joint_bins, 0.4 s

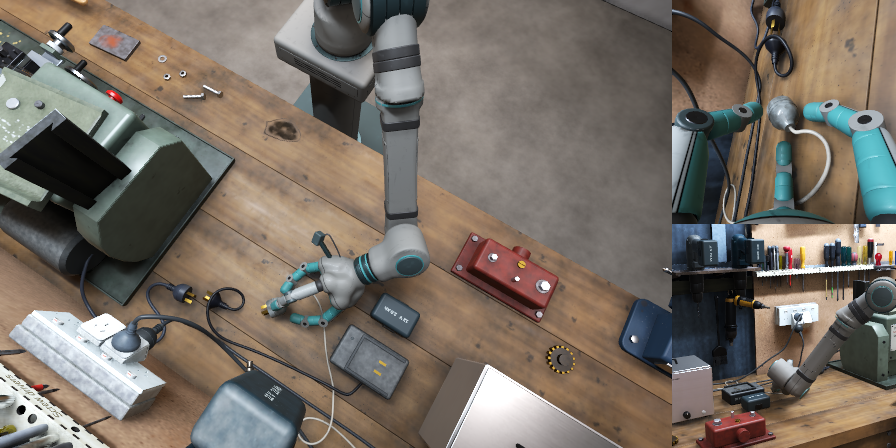R joints 46 32 34 79 -81 65 -40, 278 -651 32, -56 -72 -42, 26 33 -91, 55, tips 0 -39 179, 32 18 180, -32 19 180. Camera 394 -645 867, -14 23 -96, 85 53 0

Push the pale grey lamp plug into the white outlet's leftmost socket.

128 128 128 128 128 128 128 58 128 128 128 126 128 128 127 129 129
